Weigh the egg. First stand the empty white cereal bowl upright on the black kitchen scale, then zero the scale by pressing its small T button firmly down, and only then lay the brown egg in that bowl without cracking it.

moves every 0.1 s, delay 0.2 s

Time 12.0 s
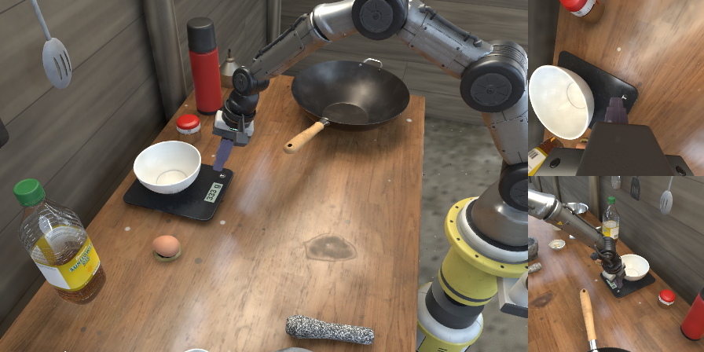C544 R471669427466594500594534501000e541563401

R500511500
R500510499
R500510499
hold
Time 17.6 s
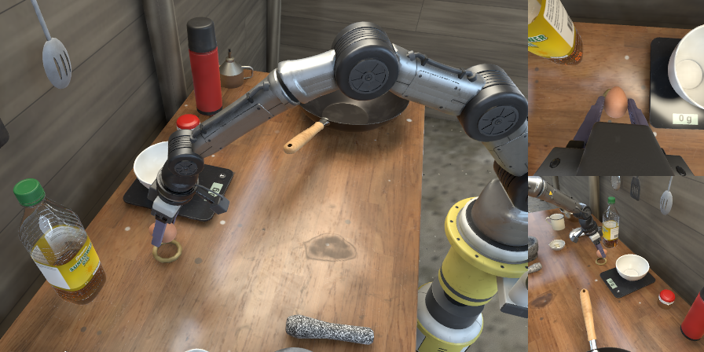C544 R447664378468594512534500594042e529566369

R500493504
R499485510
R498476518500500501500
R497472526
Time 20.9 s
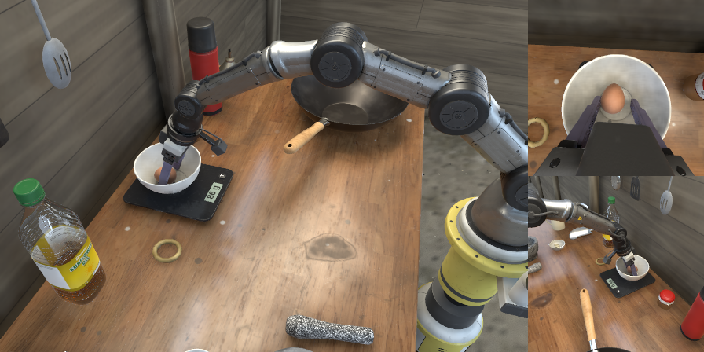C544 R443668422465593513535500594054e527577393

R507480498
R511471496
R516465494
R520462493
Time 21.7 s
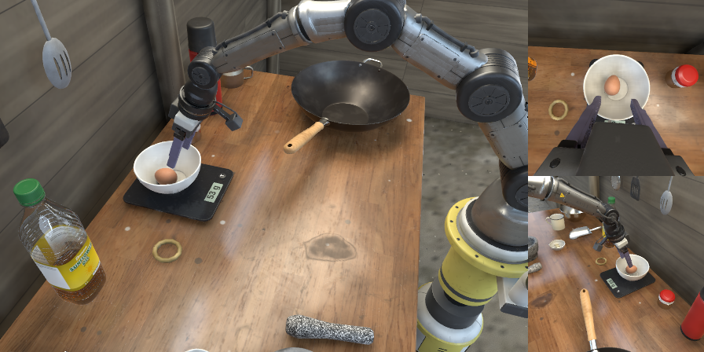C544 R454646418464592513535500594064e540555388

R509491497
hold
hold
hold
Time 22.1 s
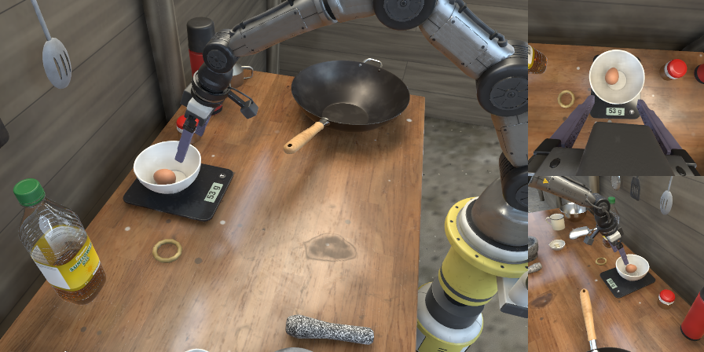C544 R460640416464592513535500594079e545551387

hold
hold
hold
hold
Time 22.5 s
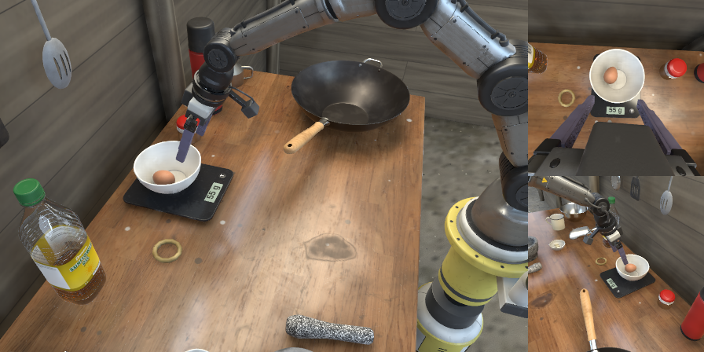C544 R460640416464593513535500594079e545551387

hold
hold
hold
hold
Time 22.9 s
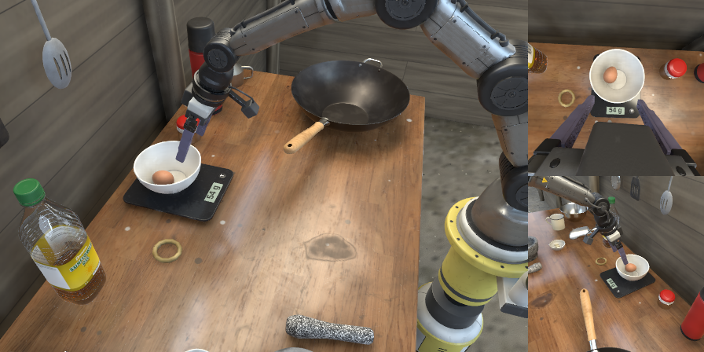C544 R460640416464593513535500594079e545551387

hold
hold
hold
hold
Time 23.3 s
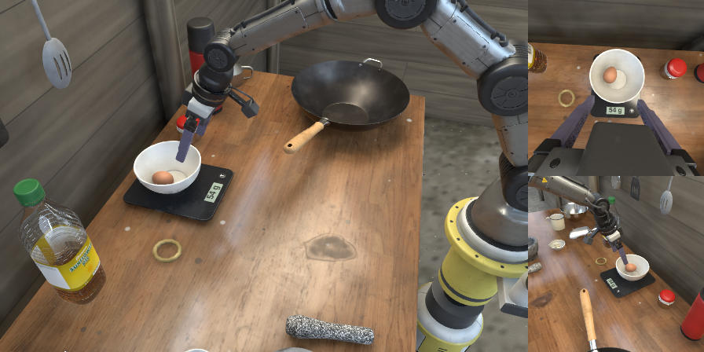C544 R460640416464593513535500594079e545551387

hold
hold
hold
hold
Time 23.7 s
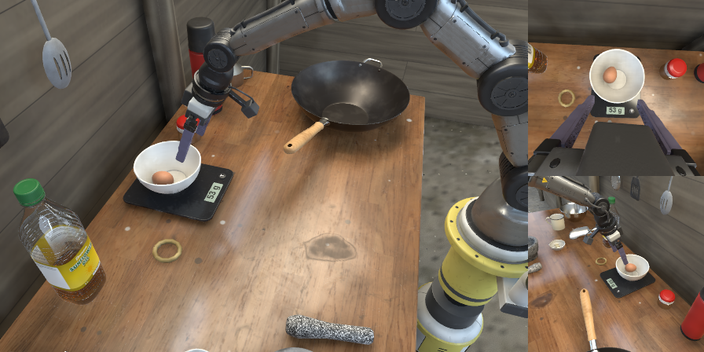C544 R460640416464592513535500594079e545551387

hold
hold
hold
hold
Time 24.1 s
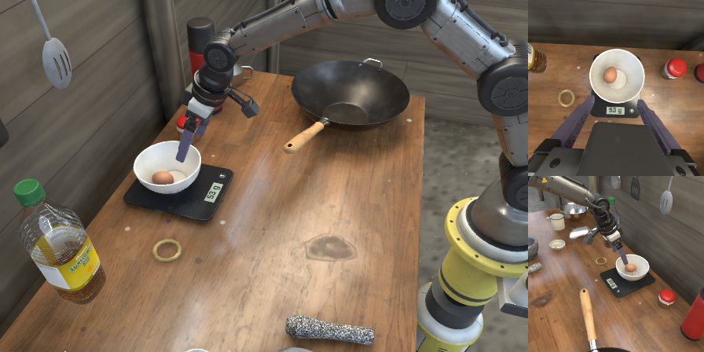C544 R460640416464593513535500594079e545551387

done
